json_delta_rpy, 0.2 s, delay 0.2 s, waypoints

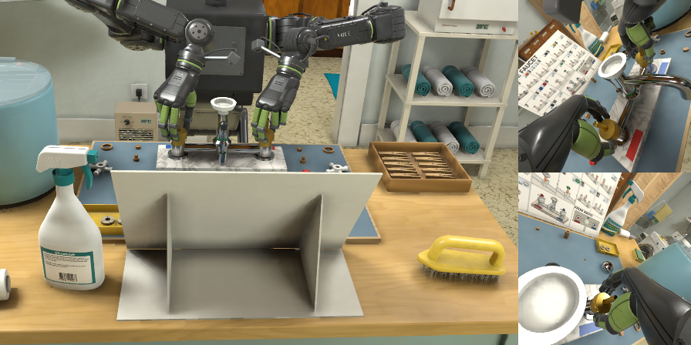R 493 -93 100, 1 0 -100, 83 -56 0, 38, tips 14 20 124, 24 72 126, 6 73 125, -10 41 57, -22 41 52. L 492 109 100, 0 -1 -100, -83 56 -1, 38, tips 15 -20 124, 24 -73 126, 5 -72 126, -10 -41 57, -22 -41 52. Base. Camera 1774 -72 744, -86 11 -50, 9 99 7

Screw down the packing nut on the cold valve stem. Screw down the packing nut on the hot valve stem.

{"right": {"position": {"x": -1.2, "y": -1.7, "z": 0.2}, "rotation": {"roll": -0.1, "pitch": 0.2, "yaw": 43.8}, "grip": 0.44, "thumb": {"thumb_x": 0.1, "thumb_y": -1.7, "thumb_z": 0.0}, "index": {"index_x": -0.3, "index_y": 1.7, "index_z": 0.0}, "middle": {"middle_x": -0.1, "middle_y": 1.5, "middle_z": 0.0}, "ring": {"ring_x": 0.0, "ring_y": -0.5, "ring_z": 4.1}, "little": {"little_x": 0.5, "little_y": -0.5, "little_z": 3.5}}, "left": {"position": {"x": -0.1, "y": -1.3, "z": 0.5}, "rotation": {"roll": 0.4, "pitch": 0.2, "yaw": 44.1}, "grip": 0.42, "thumb": {"thumb_x": 0.2, "thumb_y": 1.7, "thumb_z": 0.1}, "index": {"index_x": -0.2, "index_y": -1.2, "index_z": 0.0}, "middle": {"middle_x": 0.0, "middle_y": -1.3, "middle_z": 0.1}, "ring": {"ring_x": -0.1, "ring_y": 0.0, "ring_z": 1.5}, "little": {"little_x": 0.6, "little_y": 0.0, "little_z": 1.1}}, "base": {"forward": -0.1, "left": -0.1, "turn_left": 0.0}}
